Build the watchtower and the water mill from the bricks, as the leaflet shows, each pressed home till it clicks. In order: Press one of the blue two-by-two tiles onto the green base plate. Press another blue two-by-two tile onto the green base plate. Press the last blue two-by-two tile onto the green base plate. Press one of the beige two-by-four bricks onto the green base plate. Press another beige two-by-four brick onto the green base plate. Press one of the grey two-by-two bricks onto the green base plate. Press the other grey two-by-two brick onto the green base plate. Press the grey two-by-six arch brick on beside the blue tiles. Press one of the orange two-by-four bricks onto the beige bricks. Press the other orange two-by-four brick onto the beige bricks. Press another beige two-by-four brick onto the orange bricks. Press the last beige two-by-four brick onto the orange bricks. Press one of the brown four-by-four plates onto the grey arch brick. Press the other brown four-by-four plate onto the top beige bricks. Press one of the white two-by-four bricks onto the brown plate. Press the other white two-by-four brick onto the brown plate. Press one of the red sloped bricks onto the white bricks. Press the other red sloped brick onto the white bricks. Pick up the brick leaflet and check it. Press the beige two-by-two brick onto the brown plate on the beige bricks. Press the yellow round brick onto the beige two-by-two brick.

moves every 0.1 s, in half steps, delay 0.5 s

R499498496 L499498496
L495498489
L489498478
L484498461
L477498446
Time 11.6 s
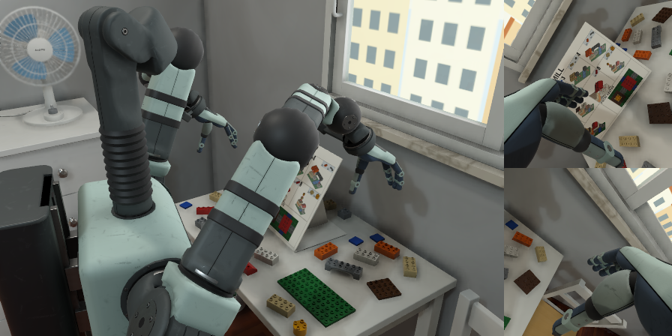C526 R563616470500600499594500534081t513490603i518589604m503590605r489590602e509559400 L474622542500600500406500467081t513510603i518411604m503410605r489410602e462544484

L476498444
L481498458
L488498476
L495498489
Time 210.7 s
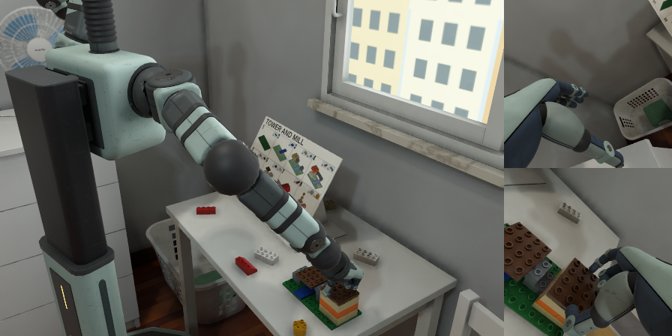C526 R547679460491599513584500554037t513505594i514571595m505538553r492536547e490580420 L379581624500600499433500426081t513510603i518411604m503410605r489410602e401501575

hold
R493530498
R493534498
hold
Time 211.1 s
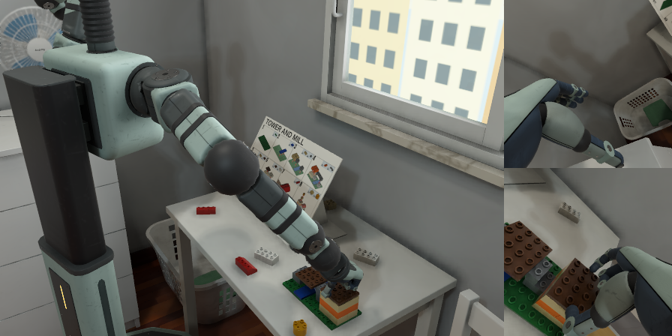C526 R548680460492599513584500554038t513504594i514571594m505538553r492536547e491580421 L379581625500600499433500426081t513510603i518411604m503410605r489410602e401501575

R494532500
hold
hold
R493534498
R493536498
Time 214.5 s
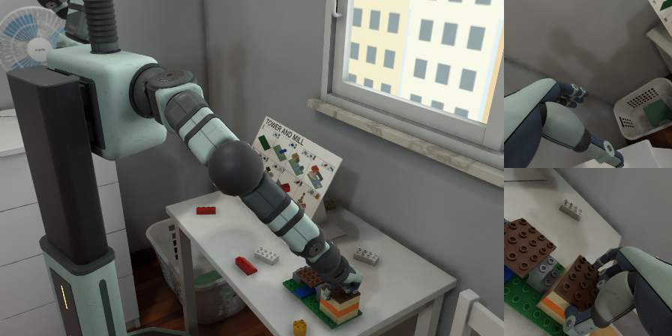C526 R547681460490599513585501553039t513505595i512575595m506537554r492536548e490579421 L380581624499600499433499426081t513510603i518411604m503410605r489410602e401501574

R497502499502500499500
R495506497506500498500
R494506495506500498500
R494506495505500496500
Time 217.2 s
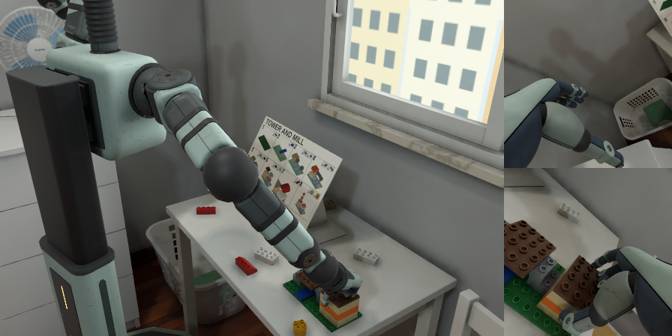C526 R547682459494598520584495553046t513500601i512581601m506537553r491537547e488582420 L380581624500600499433499426081t513510603i518411604m503410605r489410602e401501574

R498492501
R498498501r500500501
hold
Rt500499500i500501501m499499502
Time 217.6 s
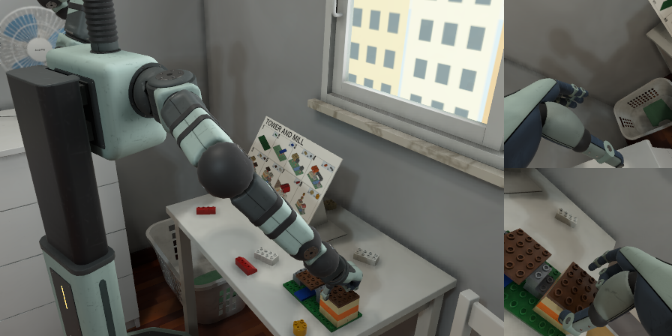C526 R547675458494598520585495553046t513500602i512580602m506537559r492534553e485577418 L380581624500600499433499426081t513510603i518411604m503410605r489410602e401501575

Rt500497501i502503502m499500511
R498498501t500494502i504504503m498510529
Rt500493501i505507501m499535539
Rt500493500i506507500m500547533
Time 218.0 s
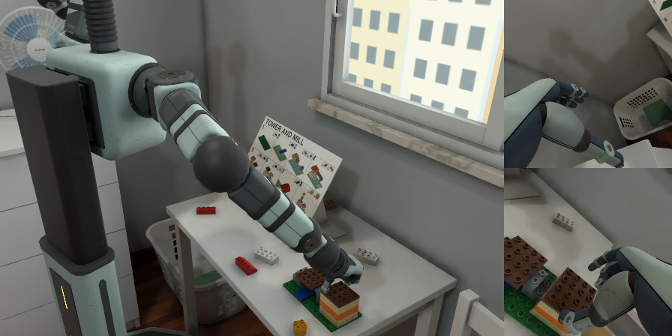C526 R547674458493598520585495553046t513500602i513579602m506537562r491534555e485577418 L380581624500600499433499426081t513510603i518411604m503410605r489410602e401501575

Rm501543516
Rt500497500m502525503
Rm501511499
hold
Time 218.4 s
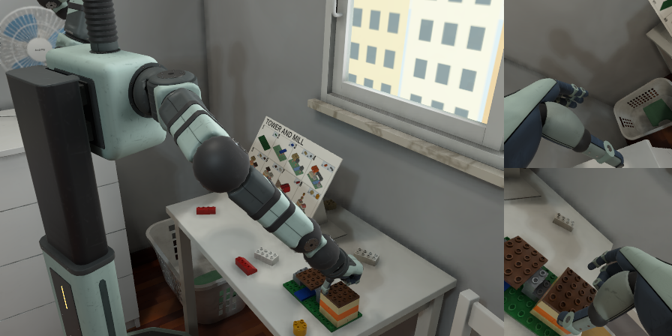C526 R547674459494598520585495553053t513496604i515583605m504539581r491534555e485577418 L380581624500600499433499426081t513510603i518411604m503410605r489410602e401501575

R500496506t500508501i500494501m500497500
R507490517499496498500t500511501i500491501m500492500
R518488538497492497500t500511501i500489501m500489500
R528496564494488495500t500510500i500489500m500488500
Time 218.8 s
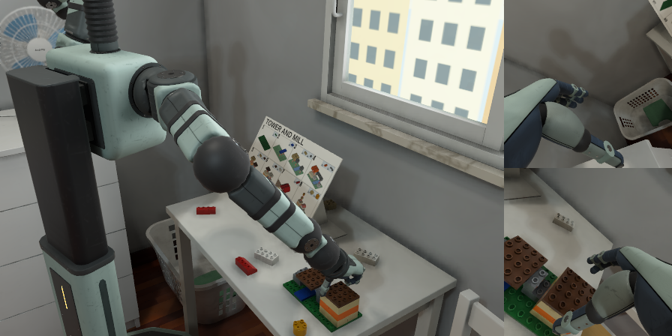C526 R547674459493598520585495553081t513490603i520590604m505587606r491534555e485577418 L380581624500600499433499426081t513510603i518411604m503410605r489410602e401501575

R539506584492484496500i500489500m500489500
R546512593492482494500t500505500i500496500m500495500
R547514598491480492500t500505500i500496500m500495500
R547514596489478493500t500506500i500499500m500499500
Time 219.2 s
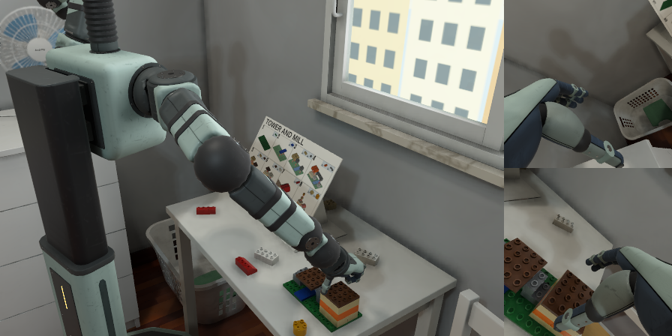C526 R548673461494598519583494555072t513498604i520582605m505583605r491534555e488576419 L380581624500600499433499426081t513510603i518411604m503410605r489410602e401501575

R546514595489476493500t500501500i500499500
R546514595489476493500t500501500i500499500m500499500
R544516593490478495500
R540520588491482497500
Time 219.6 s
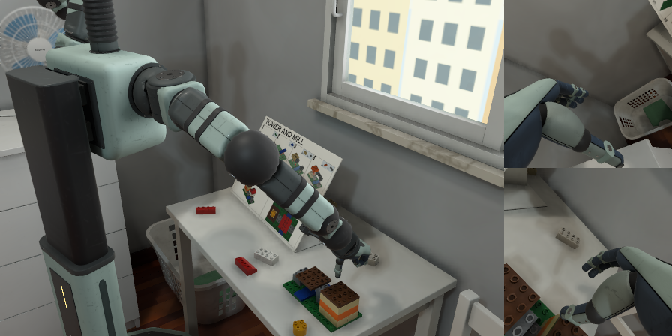C526 R557675479495599513576495565054t513506604i520572605m505572605r491534555e505577430 L380581624500600499433499426081t513510603i518411604m503410605r489410602e401501575

R531522572493486498500i500499500m500499500
R519526547497490497500
R508524520497494499500
R500512508
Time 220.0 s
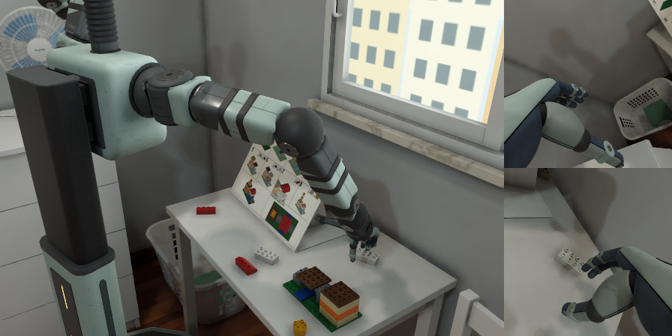C526 R569679499498600505563497578049t513509605i520571605m505571605r491534555e524574456 L380581625500600499433499426081t513510603i518411604m503410605r489410602e401501575

hold
hold
hold
hold
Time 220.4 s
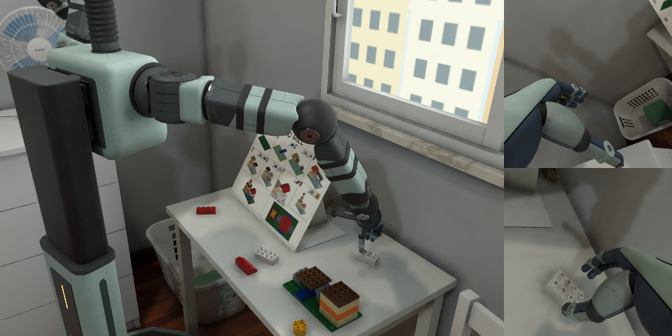C526 R575684512500600500555500583048t513509605i520570605m505570605r491534555e528579471 L380581625500600499433499426081t513510603i518411604m503410605r489410602e401501574

R499510498499502498500t500503500i500497500m500497500
R501524497t500505500i500495500m500495500
R502530499i500495500m500495500
R500526500t500504500i500495500m500495500
R498516501t500504500i500495500m500495500
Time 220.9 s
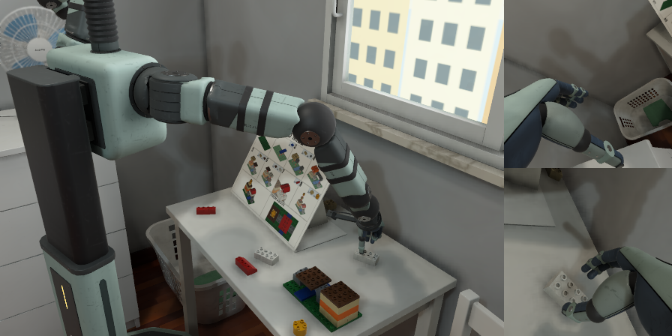C526 R575685513499600500555500584048t513509605i520570605m505570605r491534555e528580471 L380581625500600499433499426081t513510603i518411604m503410605r489410602e401501574

R497506499t500504500i500495500m500495500
R498502501t500504500i500495500m500495500
Rt500504500i500495500m500495500
Rt499504500i500494500m500495500
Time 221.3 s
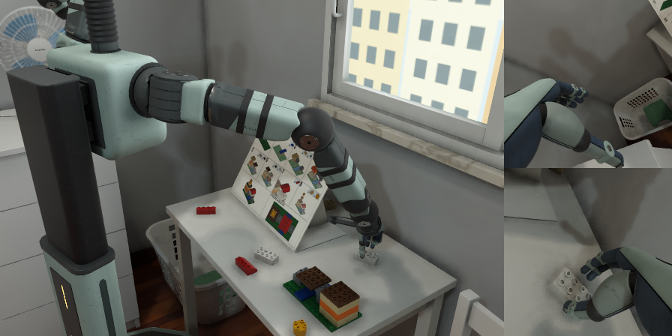C526 R576691513500600500555500583040t513513605i520565605m505565605r491534555e528586474 L380581625500600499433499426081t513510603i518411604m503410605r489410602e401501574

Rt500503499i500498499m500498499
Rt501511498i499495499m500496498r500500498
Rt502519495i499493498m500493497
R495496497t502521495i499491498m500491497r500500497
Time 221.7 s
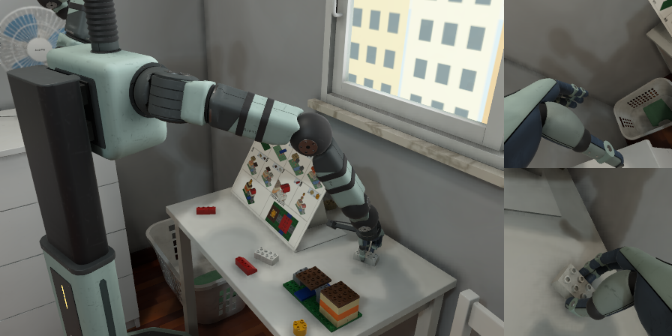C526 R576693513500600500555500583030t513517605i520559606m505560606r491534555e528587475 L380581625500600499433499426081t513510603i518411604m503410605r489410602e401501574

R489484491500502500500t502521494i499489497m500490496
R478472482500504500500r500500498e501466462
R458462465502512499500r500500498
R438458448502518499500m499490497r500500498
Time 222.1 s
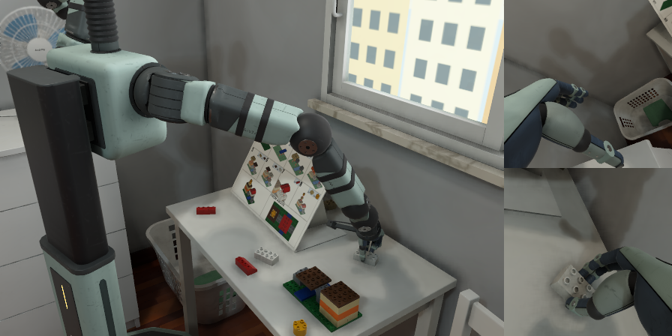C526 R576693513500600500555500583028t513518604i520558605m505558605r491534555e528587475 L380581625500600499433499426081t513510603i518411604m503410605r489410602e401501574

R423458436500524500500
R418460431500530500500r500501498
R417460434501532502500
R415462436501530502500e388526361
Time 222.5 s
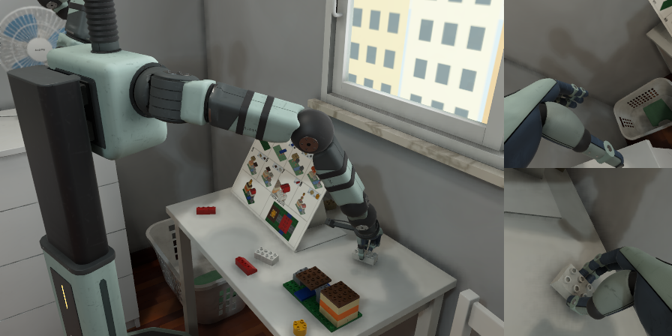C526 R573689510500600500558500582026t513519604i520558605m506558605r491534552e527580467 L380581625500600499433499426081t513510603i518411604m503410605r489410602e401501574

R418466438501526502500r500501498e385530391
R428474437498522501500e395516419
R448494455500516500500e436506457
R471512475500508500500e477506488
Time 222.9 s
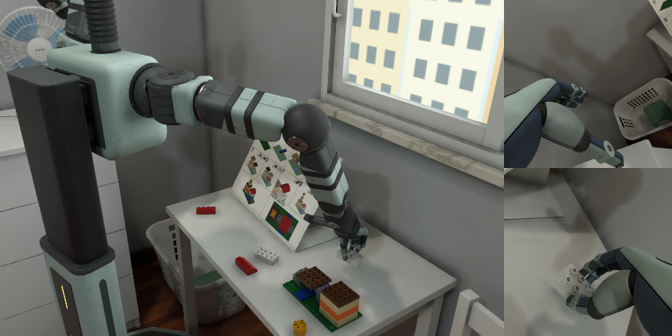C526 R557680496501600500573500569026t513519604i520558605m505558605r491534550e514575440 L380581624500600499433499426081t513510603i518411604m503410605r489410602e401501574

R486514490
hold
hold
hold
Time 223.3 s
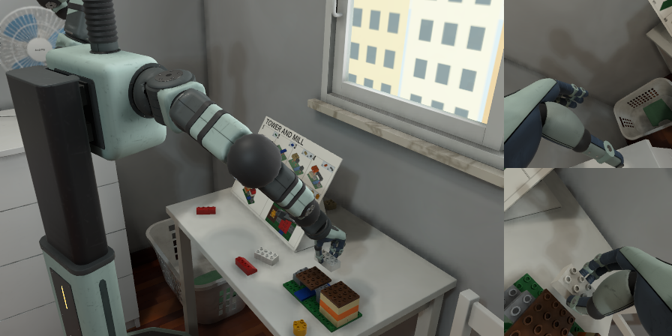C526 R541674483500600499584500554026t513519604i520558605m505558605r491535548e493579422 L380581624500600499433499426081t513510603i518411604m503410605r489410602e401501574

R496506499
R496512499501498497500
R496512499
R497508499
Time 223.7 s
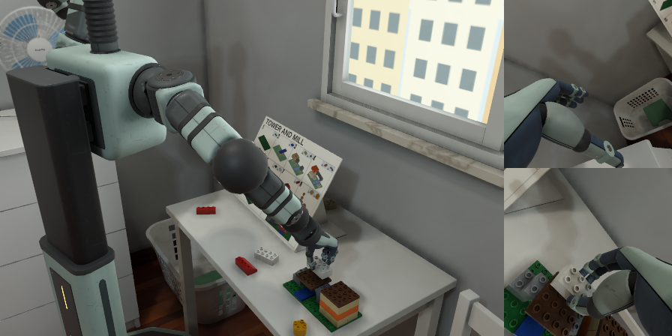C526 R538677481500600499585501553026t513519604i520558605m505558605r491536547e493579422 L380581625500600499433499426081t513510603i518411604m503410605r489410602e401501574

R497504499499500498500
hold
hold
hold
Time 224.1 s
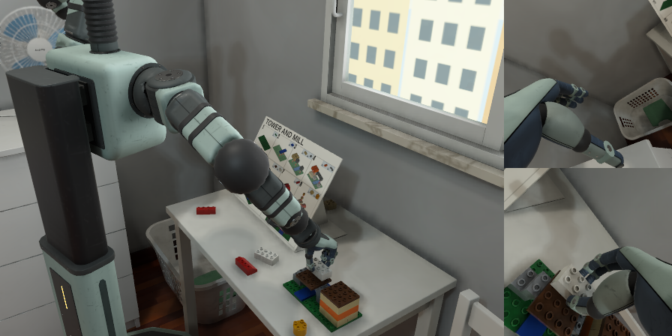C526 R538678481500600500585500553026t513519604i520558605m505558605r491536547e494580422 L380581625500600499433499426081t513510603i518411604m503410605r489410602e401501574

R498510501t503530489i498484495m500485494
R498520501t504538482i497479492m499480491
R497526499t505540481
R497530497t505540481r500501499
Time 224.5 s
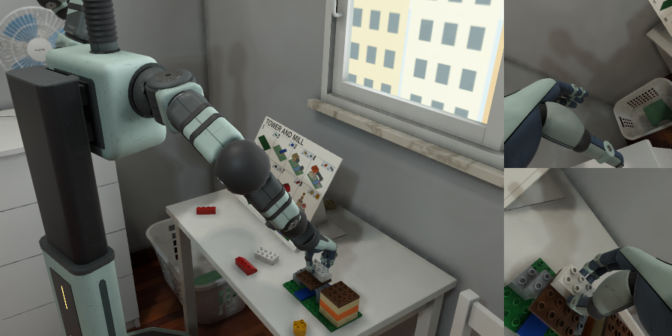C526 R538679481501600500585499553026t513519604i520558605m505558605r491536547e494580423 L380581625500600499433499426081t513510603i518411604m503410605r489410602e401501574

R498526494
hold
R498522492t505539483i499482494m502483493
Rt505538484i499483494m502484494
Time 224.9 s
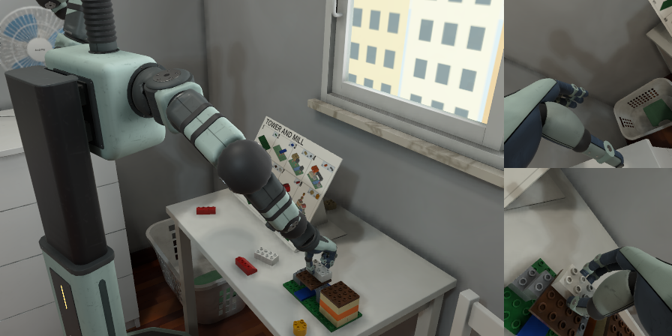C526 R538680482502600500585498553025t512518604i519556605m503556604r491536547e496581424 L379581624500600499433500426081t513510603i518411604m503410605r489410602e401501575

Rt504529490i499487496m501488496
R498512492t501510498i499495499m500496499
R498502492t499500500i499500500m499500500
R498500494t500499500i499500500m499500500
R496500495i500501500m499500500
R497496497t500500499m499501500
